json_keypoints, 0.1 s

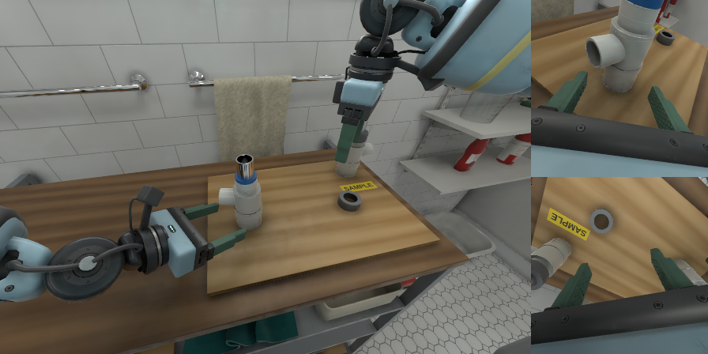R 527 -256 184, 0 1 -100, -70 72 1, 82. L 502 -1 57, 47 -81 -33, -86 -50 0, 84. Base. Camera 231 -20 371, 77 -18 -61, -23 -97 0
{"right": {"points": [527.0, -257.7, 303.5, 562.2, -293.0, 183.1, 491.4, -220.0, 184.0]}, "left": {"points": [444.8, 96.9, 97.3, 456.8, -27.0, 57.2, 546.7, 25.4, 57.1]}, "base": [0.0, 0.0, 0.000]}

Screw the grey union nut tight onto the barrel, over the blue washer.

{"right": {"points": [526.1, -288.2, 250.5, 566.1, -317.9, 130.1, 485.3, -256.2, 130.9]}, "left": {"points": [447.7, 93.7, 96.3, 460.3, -30.1, 56.1, 550.0, 22.7, 56.2]}}
